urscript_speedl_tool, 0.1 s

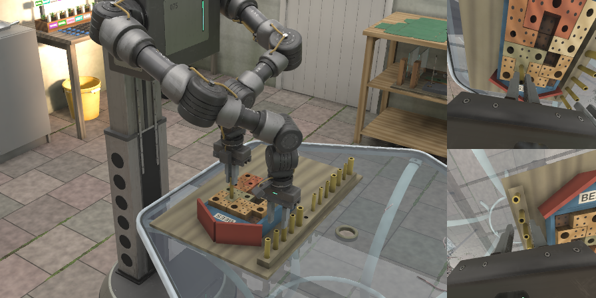R 161 921 1295, 0 100 0, -81 0 59, 34. L 32 894 1476, 0 100 0, 81 -1 -59, 11. Base. Camera 1772, 0 47 88, 100 -1 0

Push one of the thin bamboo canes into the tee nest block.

speedl(in_tool([0.000, 0.000, 0.000, 0.00, 0.00, 0.00]), a=5) # right
rq_move(177) # right
speedl(in_tool([-0.001, 0.000, 0.085, 0.00, 0.00, 0.00]), a=5) # left
rq_move(255) # left
set_base([0.000, 0.000, 0.00])
